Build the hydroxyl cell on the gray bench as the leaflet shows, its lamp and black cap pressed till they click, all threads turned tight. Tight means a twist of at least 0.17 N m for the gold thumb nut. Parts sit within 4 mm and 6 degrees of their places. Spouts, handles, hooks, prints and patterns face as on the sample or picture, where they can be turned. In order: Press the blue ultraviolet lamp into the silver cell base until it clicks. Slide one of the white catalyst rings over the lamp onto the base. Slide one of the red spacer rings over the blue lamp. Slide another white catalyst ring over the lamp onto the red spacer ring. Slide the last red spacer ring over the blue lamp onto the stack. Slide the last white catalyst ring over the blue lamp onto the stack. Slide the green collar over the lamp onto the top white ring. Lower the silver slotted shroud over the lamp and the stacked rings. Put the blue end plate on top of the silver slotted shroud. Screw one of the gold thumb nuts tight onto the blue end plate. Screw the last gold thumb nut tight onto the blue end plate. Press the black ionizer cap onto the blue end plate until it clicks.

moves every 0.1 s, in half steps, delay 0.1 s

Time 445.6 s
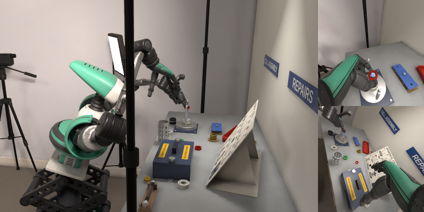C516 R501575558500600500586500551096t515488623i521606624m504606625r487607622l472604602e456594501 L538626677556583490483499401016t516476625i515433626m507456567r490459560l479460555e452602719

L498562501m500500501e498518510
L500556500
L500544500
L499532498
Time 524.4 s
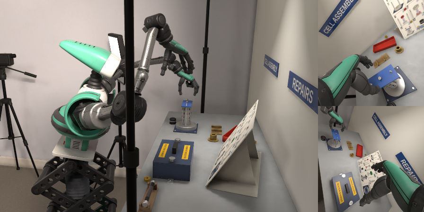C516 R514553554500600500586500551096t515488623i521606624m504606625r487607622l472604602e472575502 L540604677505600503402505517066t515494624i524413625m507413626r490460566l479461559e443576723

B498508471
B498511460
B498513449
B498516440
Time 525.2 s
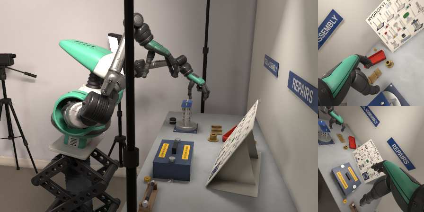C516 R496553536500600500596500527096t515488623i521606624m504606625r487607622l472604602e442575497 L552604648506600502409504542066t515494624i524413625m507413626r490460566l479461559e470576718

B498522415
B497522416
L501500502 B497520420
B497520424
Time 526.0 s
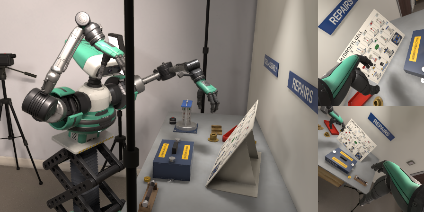C516 R455552518500600500598500482096t515488623i521606624m504606625r487607622l472604602e387575507 L555604594506600499437504578066t515494624i524413625m507413626r490460566l479461559e513576691

B499508469
B499505481
hold
hold
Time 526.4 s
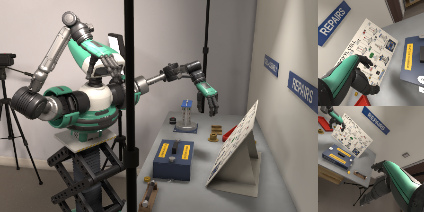C516 R447553517500600500597500474096t515488623i521606624m504606625r487607622l472604602e381575510 L552604584506600499443504582066t515494624i524413625m507413626r490460566l479461559e518576686

hold
hold
L507506514t500498500i500501500m500501500
L518514534500498500500t500492500i500507500m500507500
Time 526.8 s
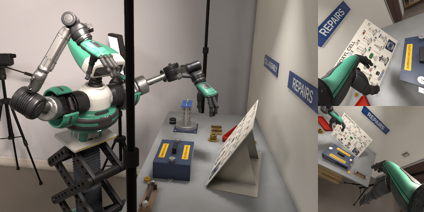C516 R447553517500600500597500475096t515488623i521606624m504606625r487607622l472604602e381575510 L552604585506600499443505582065t515494624i524413625m507413626r490460566l479461559e517576687

L532524558t500487500i500512500m500512500
L542532575500496500500t500498500i500504500m500505500
L550538587500496500500t500495500i499502500m500502499r500500499l500500499
L555540589501496502500t500499500i500502500m500503500r500499500l500501500
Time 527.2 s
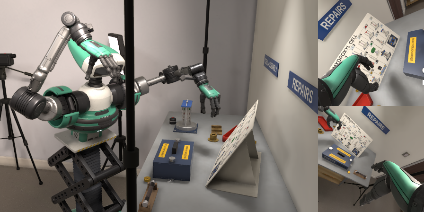C516 R447553517500600500597500475096t515488623i521606624m504606625r487607622l472604602e381575510 L560609597506600499442505581049t515486624i524422625m507422626r490460566l479461559e516584696

L563542583501494502500t500496500i500505500m500505500r500500501
L571544575501490502500t500496500r500500501l500500501e484522532
L580546566501488502500t500496500r500500499l500499500
L586544557500486500500t500499500i500501500r500500499
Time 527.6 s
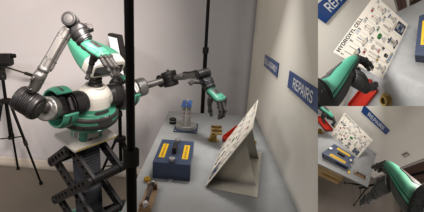C516 R447553517500600500597500475096t515488623i521606624m504606625r487607622l472604602e381575510 L573618613505600499438504578040t515481624i524426625m507426625r490460566l479461560e513589703

L592548545501482502500t500498500i500502500m500502500
L596546535501478502500t500499500i500501500m499500500r500500501
L600544520501474502500l500501500
L604544509500472500500m500499500
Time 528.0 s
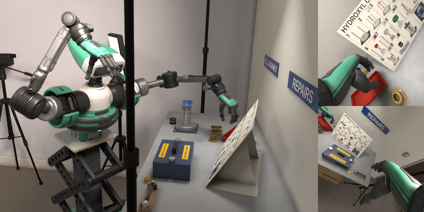C516 R448553517500600500597500475096t515488623i521606624m504606625r487607622l472604602e381575510 L592627622503600500428502569037t515480624i524427625m506427625r490460566l478460559e516590697

L605542497500468500500e536488417
L604540491501466502500
L597538486501468502500
L585540484500472500500
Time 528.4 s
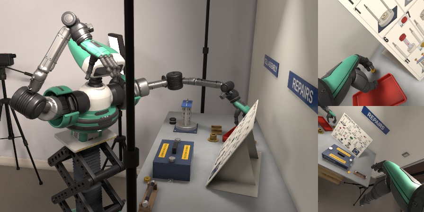C516 R447553517500600500597500475096t515488623i521606624m504606625r487607622l472604602e381575510 L613636621500600500415500552038t515479624i524427625m506426625r490460566l478461559e523589678

L558540488499480498500
L528538494499490498500
L507524497
L501508497
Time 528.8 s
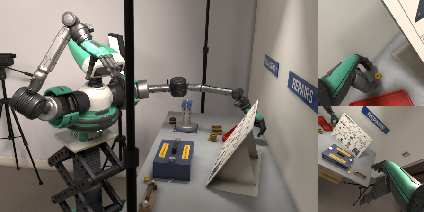C516 R448553517500600500597500475096t515488623i521606624m504606625r487607622l472604602e381575510 L623644620499600500409499542038t515479624i524427625m506426625r490460566l478461559e525594665

hold
hold
hold
hold
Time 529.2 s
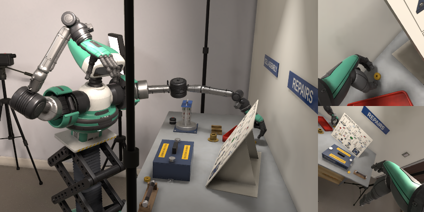C516 R447553517500600500597500475096t515488623i521606624m504606625r487607622l472604602e381575510 L623645619500600500409500542038t515479624i524427625m506426625r490460566l478461559e525594665

hold
L500510500
L502522499
L504532498
L504534498
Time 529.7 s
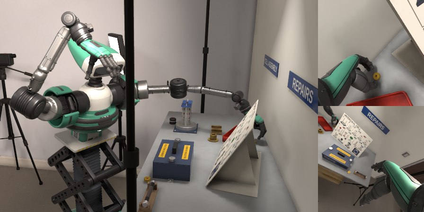C516 R447553517500600500597500475096t515488623i521606624m504606625r487607622l472604602e381575510 L623648619500600500409500542038t515479624i524427625m506426625r490460566l478461559e525596664

L502532499
L499526498t500497500i500503500m500503500
L497514499500498500500t500495500i500505500m500505500
Li500505500m500505500
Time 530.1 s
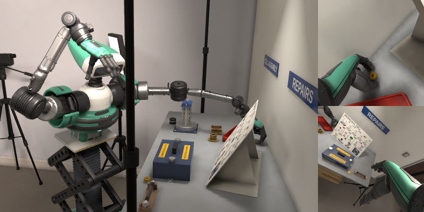C516 R448553517500600500597500475096t515488623i521606624m504606625r487607622l472604602e381575510 L624653619500600500409500542037t515479624i524428625m506427625r490460566l478461559e525599663

Lt500496500i500505500m500505500
L501498502t500496500i500505500m500505500
L501498502500502500500t500496500i500505500m500505500
Lt500496500i500505500m500506500
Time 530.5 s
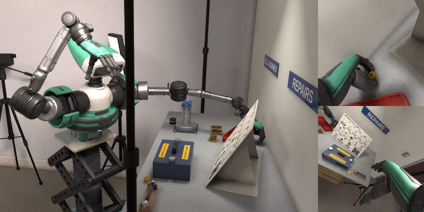C516 R447553517500600500597500475096t515488623i521606624m504606625r487607622l472604602e381575510 L624654619500600500409500541024t515473624i524434625m506433626r490460566l478461559e525599664

Lt500499500i500501500m500501500
Lt500494498i499502499m500502498r500500499
Lt501489497i499503499m500503498r500500497l501499498
Lt501489497i499504499m500505498l501499497
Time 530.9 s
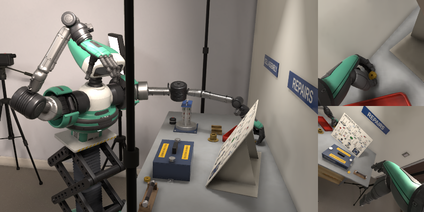C516 R447553517500600500597500475096t515488623i521606624m504606625r487607622l472604602e381575510 L624654619500600500409500542022t515473624i524436625m506435625r490460566l478461559e525599663

Li499505498r500500497
L500488500m499506498r500500497l501499498
L500470500r500500497l501499498
L498444501500496500500r500500497l500500498
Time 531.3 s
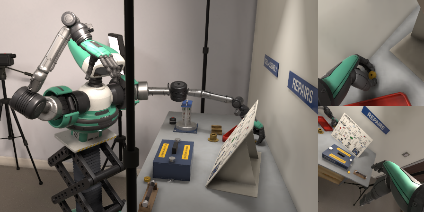C516 R448553517500600500597500475096t515488623i521606624m504606625r487607622l472604602e381575510 L624653619500600500409500542020t515472624i524437625m506435625r490460562l479460556e525599663

L496418502500488500500m500505498r500500497l500500498e497454508
L482408508500482500500
L458422520500478500500t500490498i500505499r500499497l500499498
L437440531500476500500
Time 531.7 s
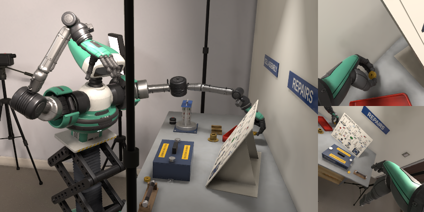C516 R448553517500600501597500475096t515488623i521606624m504606625r487607622l472604602e381575510 L621637620500600500406500534020t515472624i523437625m506436625r490460559l479460553e524588671

L418448538500476500500
L408448543500474500500r499499499l500499498
L401450544501472502500
L401450544501472502500
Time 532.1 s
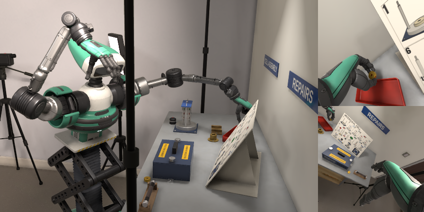C516 R448553517500600501597500475096t515488623i521606624m504606625r487607622l472604602e381575510 L605627628501600500401501517020t515472624i524437625m506436625r490459557l478458551e517584693

L402448541499474503500r500498499
L403448543499474503500
L402448546501472502500
L403448548502472504500
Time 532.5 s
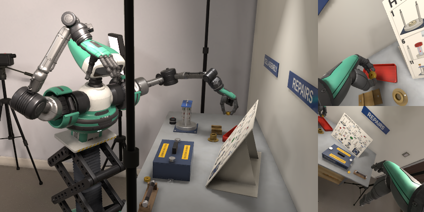C516 R447553517500600501597500475096t515488623i521606624m504606625r487607622l472604602e381575510 L585617637501600499400501498020t515472624i524437625m506436625r490457556l478458550e511588706

L405452551502472504500
L406458559502472504500
L411466570502472504500
L422474579502474504500
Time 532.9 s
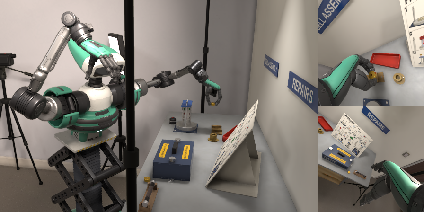C516 R447553517500600501597500475096t515488623i521606624m504606625r487607622l472604602e381575510 L566608648501600499402501478020t515472624i524437625m506436625r490457556l478458550e505594714

L446484565502480504500
L468494544502486504500
L481498531502490504500e486508513
Re495496503 L484500527501492502500e481502516
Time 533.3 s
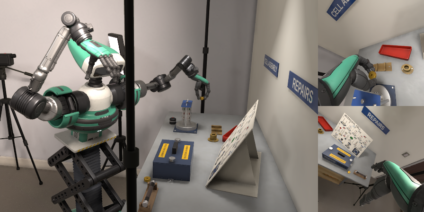C516 R447552517500600500597500475096t515488623i521606624m504606625r487607622l472604602e381575510 L557605659500600499406500466020t515472624i524437625m506436625r490457556l478458550e502599718

L483498530500494500500
L481500531501494502500t502490497
L480496533501492502500e477500517
L467500557501484502500e452492534
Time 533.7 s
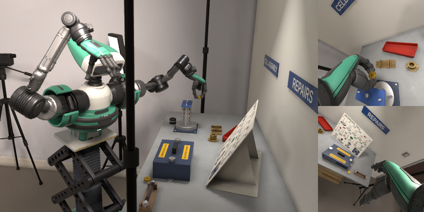C516 R447553517500600500597500475096t515488623i521606624m504606625r487607622l472604602e380575510 L554605665500600499408500461020t515472624i524437625m506436625r490457556l478458550e498600721

L454500586501476502500e415478553
L446496601502474499500e394472556
L448496593502476499500e390470549
L463512563500484500500e411474531
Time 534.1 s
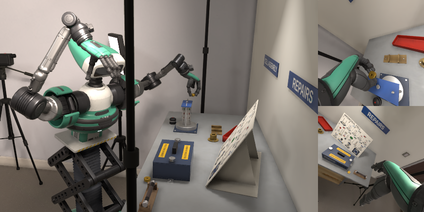C516 R448553517500600500597500475096t515488623i521606624m504606625r487607622l472604602e381575510 L544605682500600500415500447020t516472624i524437625m506436625r490457556l478458550e478596732

L482524533500492500500e435476517
L494522511501496502500e467486509
hold
hold
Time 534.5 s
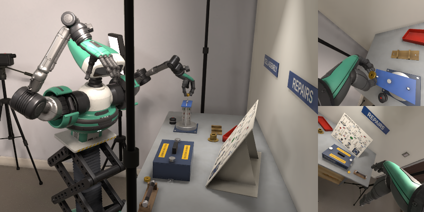C516 R447553517500600500597500475096t515488623i521606624m504606625r487607622l472604602e381575510 L541608689500600500419500442020t516472624i524437625m506436625r490457556l478458550e469592735

hold
hold
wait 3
L502500499
L502500499499500498500
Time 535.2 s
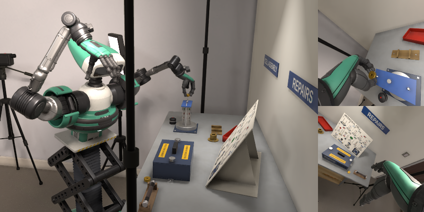C516 R447553517500600500597500475096t515488623i521606624m504606625r487607622l472604602e381575510 L541609689500600500419500442020t516472624i524437625m506436625r490457556l478458550e470592735

hold
hold
L501508502
L502518504e485488501
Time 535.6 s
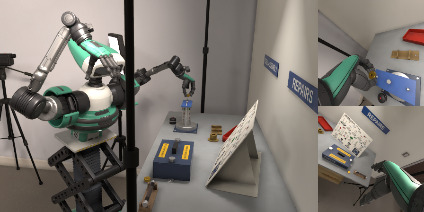C516 R447553517500600500597500475096t515488623i521606624m504606625r487607622l472604602e381575510 L541609689500600500419500442020t516472624i524437625m506436625r490457556l478458550e469592735

L502522504e480482500
L501518502e483484501
L500516500
L500516500500508500500
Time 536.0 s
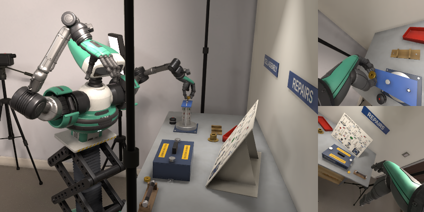C516 R447552517500600500597500475096t515488623i521606624m504606625r487607622l472604602e381575510 L542613689500600500419500442020t515472624i524437625m506436625r490457556l478458550e466590735

L500512500500540500500
L501504502498574501500e443538511
L501500502498594501500
L501500502498600501500e459556506
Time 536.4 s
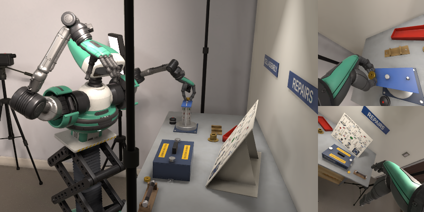C516 R447553517500600501597500475096t515488623i521606624m504606625r487607622l472604602e381575510 L541615689499600500404499472020t516472624i524438625m506436625r490457556l478458550e460592737

L501500502499602498500t499490498i499504499
L503500501499596498500
L503500501499562498500
L503500501499526498500
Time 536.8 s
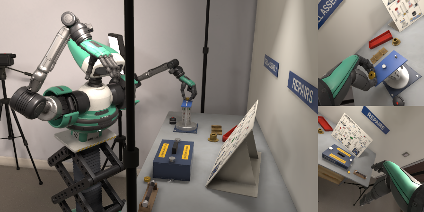C516 R447553517500600500597500475096t515488623i521606624m504606625r487607622l472604602e381575510 L541614689500600500408500540020t516473624i524438625m506437625r490457556l478458550e454602737

Lt498489497i499503499m500503499
hold
hold
Lt499495499i500502500m500502500
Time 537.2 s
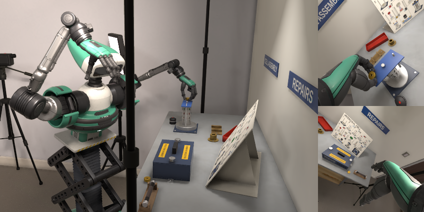C516 R447553517500600500597500475096t515488623i521606624m504606625r487607622l472604602e381575510 L541614689500600500409500542020t516472624i524438625m506437625r490457556l478458550e454603737

L503500501500498500500t501500500i500501500m500501500
Lt500501500i500499500m500499500
L503500501500500500500t500501500i500498500m500498500
L501500502498502496500t500502500i500497500m500497500
L500500500497502493500t500502500i500497500m500497500e493516499
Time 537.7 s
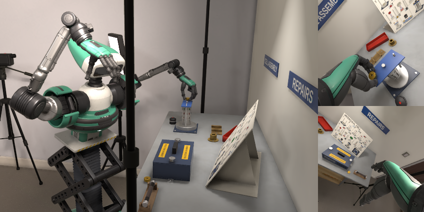C516 R447553517500600500597500475096t515488623i521606624m504606625r487607622l472604602e381575510 L542614689500600500409500541024t517475625i524437625m506435625r490457556l478458550e454603737

L504500500496500491500t499503500i500497500m500496500
L512498501497500493500t499503500
L522498510497500495500
L529500515i500499500
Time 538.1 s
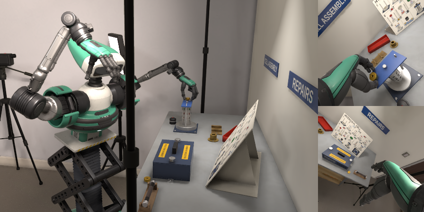C516 R447553517500600500597500475096t515488623i521606624m504606625r487607622l472604602e381575510 L544614690506600497409507542035t516482625i524433625m506431625r490457556l478458550e453605737

L536500507t500497499
L538500491t500494499
L527500472t502494499
L510500460t504493500
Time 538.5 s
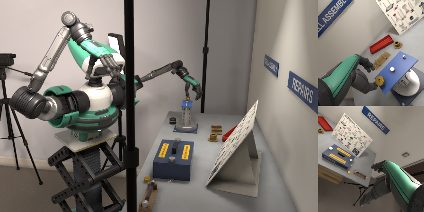C516 R448552517500600500597500475096t515488623i521606624m504606625r487607622l472604602e381575510 L551614689506600497409507542033t513479624i524432625m506431625r490457556l478458550e459603737

L488498461t505496500
L470498468t507499500
L457500489t506504501
L459500511t503507501e465516501
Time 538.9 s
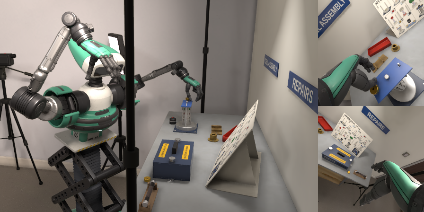C516 R448553516500600501597500475096t515488623i521606624m504606625r487607622l472604602e381575510 L547614683507600497409507542025t519471623i524432625m506431625r490457556l478458550e458603737

L472500531t500508501e467518500
L492500539t498507501e482516500
L512500536t496505501e496502500
L528500527t494501500e515496499
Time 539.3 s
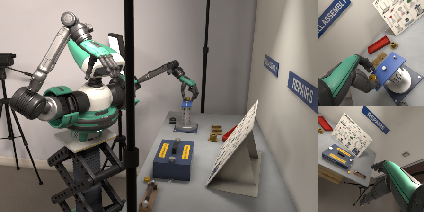C516 R447552517500600500597500475096t515488623i521606624m504606625r487607622l472604602e381575510 L543614689507600497409507541035t521482625i524432625m506431625r490457556l478458550e453606737

L536502507t494497500
L539500488t496495499
L526500470t499493499
L507500459t503493499
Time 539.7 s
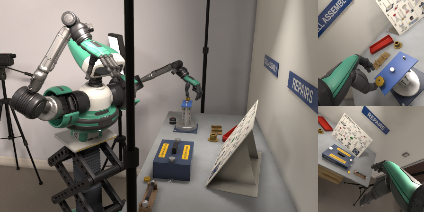C516 R448552517500600500597500475096t515488623i521606624m504606625r487607622l472604602e381575510 L551614689506600497409507542034t512481624i524432625m506431625r490457556l478458550e459604737

L485500463t504495500
L467498471t508498501
L459498493t508504501
L459500512t505508502
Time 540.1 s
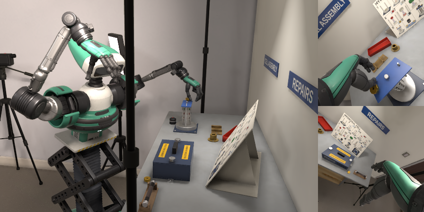C516 R448553516500600501597500475096t515488623i521606624m504606625r487607622l472604602e381575510 L547614683507600497409507542024t518470623i524432625m506431625r490457556l478458550e458604737

L473500532t501509501
L492502539t499508501
L514500535
L532500525t496501500e520502500
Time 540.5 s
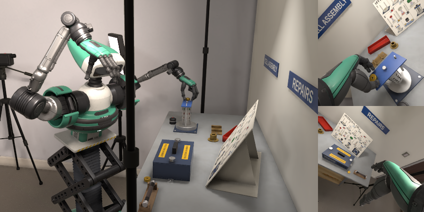C516 R447552517500600500597500475096t515488623i521606624m504606625r487607622l472604602e381575510 L543614689507600497409507541035t521481625i524432625m506431625r490457556l478458550e453605737

L539500504t495498500
L537500485t496495500
L522500467t499493500
L505500458t503493499
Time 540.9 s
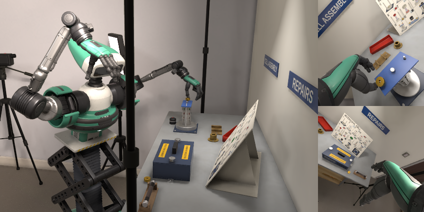C516 R448552517500600500597500475096t515488623i521606624m504606625r487607622l472604602e381575510 L551614689506600497409507542035t512481625i524432625m506431625r490457556l478458550e459604737

L482500462t505495499
L467498471t510497500
L457498494t509504501
L460500514t505508502
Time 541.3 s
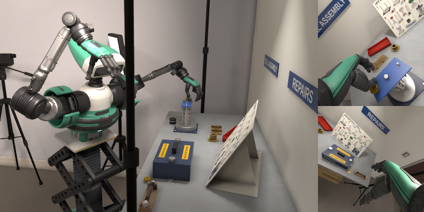C516 R448553516500600501597500475096t515488623i521606624m504606625r487607622l472604602e381575510 L546614683507600497409507542024t519471623i524432625m506431625r490457556l478458550e458603737

L476500533t501508502
L494500540t499507501e484512499
L518500534t496505501e506510499
L533502522t494501500e522500499
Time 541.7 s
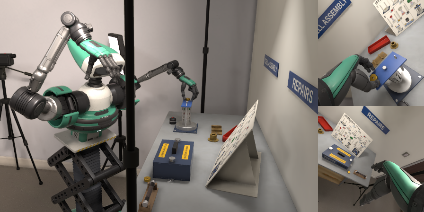C516 R447553517500600500597500475096t515488623i521606624m504606625r487607622l472604602e381575510 L544614690507600497409507541036t521483625i524432625m506431625r490457556l478458550e454606737

L538500502
L535502486t497494499
L523500483500500500500t499493499
Lt502492499
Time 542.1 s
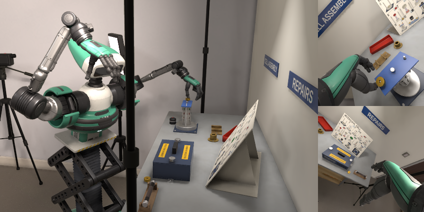C516 R448552517500600500597500475096t515488623i521606624m504606625r487607622l472604602e381575510 L550614690506600497409507542037t512483625i524432625m506431625r490457556l478458550e458604737

Lt503494499
L498498496t504496500
Lt504498500
Lt504500500
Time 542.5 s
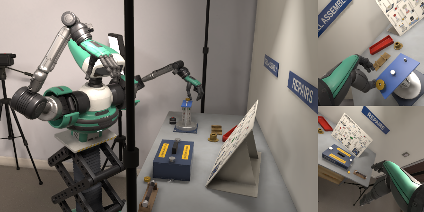C516 R447552517500600500597500475096t515488623i521606624m504606625r487607622l472604602e381575510 L551614689506600497409507542028t514475624i524432625m506431625r490457556l478458550e460604737

Lt504502500
L497500488
L494500474t504504501
L498498468t505505501
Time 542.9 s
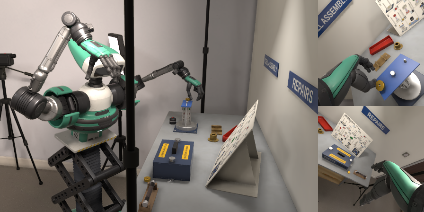C516 R448552517500600500597500475096t515488623i521606624m504606625r487607622l472604602e381575510 L551614687506600497409507542026t515472623i524432625m506431625r490457556l478458550e460603737

L505500473t505507502
L495500480t503507502
L473500480t499503501i500499500r500501501l500500501
L454498491t497499500i500498500r500502503l500502504
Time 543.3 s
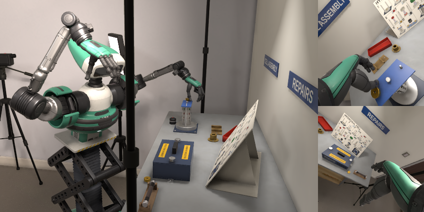C516 R448553517500600500597500475096t515488623i521606624m504606625r487607622l472604602e381575510 L549615682506600497409507542033t519480625i524432625m506431625r490457556l478458551e461603737

L447498509t496497499m500499500r500503504l501503504
L460498532r500502506l500501504e454522502
L479500550i500499500r500501504l500500502
L495502542l500500502
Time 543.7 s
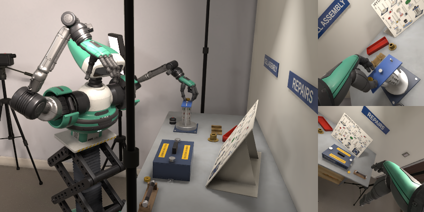C516 R447553517500600500597500475096t515488623i521606624m504606625r487607622l472604602e381575510 L541614685507600497409507541032t516477624i524431625m506430625r490460561l478460555e454605737

L499502522r500500502
Lr500500502l501500502
Lr500500502
L500500500r500500502l500500502
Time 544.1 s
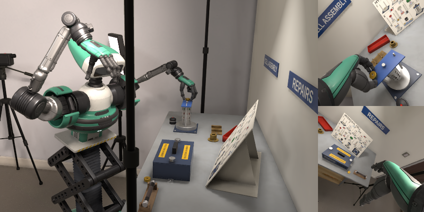C516 R447553517500600500597500475096t515488623i521606624m504606625r487607622l472604602e381575510 L541615690506600497409507542032t515477624i524430625m506430625r490460564l479460557e451606737

Ll500500502
Lr500500501
hold
hold
L507498497l501501500
